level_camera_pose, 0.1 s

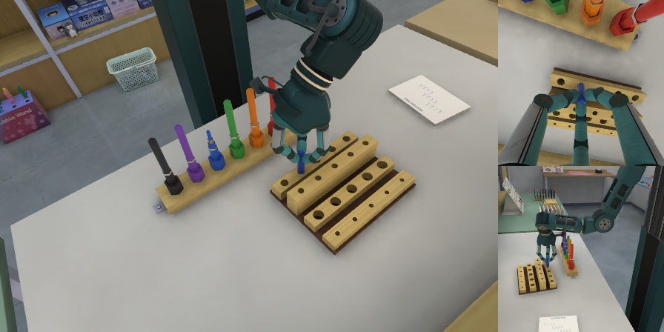R 44 462 405, 0 100 0, 94 0 35, 9, tips 0 -12 152, 12 7 152, -11 6 153. Camera 546, -9 77 64, 99 11 0
R511615351500600500594500535009t500500500i500500500m500500500

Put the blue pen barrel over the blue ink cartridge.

R510608351500600500593500538000t500513493i484491491m516490490
